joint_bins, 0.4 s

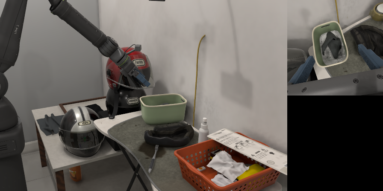R joints -4 32 100 -71 14 -96, 643 -13 223, 68 -19 -71, -27 -96 0, 110. Camera 72 -1142 603, 42 84 -34, 89 -45 -1

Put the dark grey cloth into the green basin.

128 126 130 130 128 126 255
